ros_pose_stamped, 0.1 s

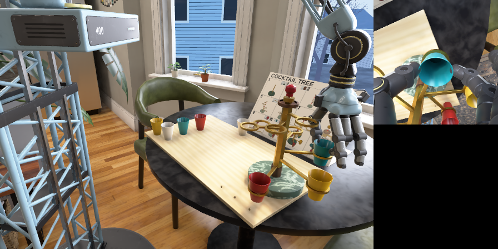R 785 117 166, 0 0 -100, 29 -96 0, 49, tips 0 -37 176, 30 94 176, 0 35 178, -30 101 174. Base. Camera 452 -563 513, -11 91 -41, 99 12 -1
pose: {position: {x: 0.7850, y: 0.1171, z: 0.1659}, orientation: {x: 0.989, y: 0.149, z: -0.002, w: 0.002}}
gripper: {position: 0.0490}
thumb: {thumb_x: 0.0000, thumb_y: -0.0373, thumb_z: 0.1757}
index: {index_x: 0.0303, index_y: 0.0940, index_z: 0.1760}
middle: {middle_x: 0.0000, middle_y: 0.0351, middle_z: 0.1777}
ring: {ring_x: -0.0303, ring_y: 0.1013, ring_z: 0.1739}
base: {forward: 0.0000, left: 0.0000, turn_left: 0.000}

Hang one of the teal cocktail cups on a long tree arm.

pose: {position: {x: 0.7852, y: 0.1173, z: 0.1632}, orientation: {x: 0.989, y: 0.148, z: -0.001, w: 0.002}}
gripper: {position: 0.0344}
thumb: {thumb_x: 0.0000, thumb_y: -0.0276, thumb_z: 0.1738}
index: {index_x: 0.0303, index_y: 0.0941, index_z: 0.1759}
middle: {middle_x: 0.0000, middle_y: 0.0204, middle_z: 0.1746}
ring: {ring_x: -0.0303, ring_y: 0.1009, ring_z: 0.1741}
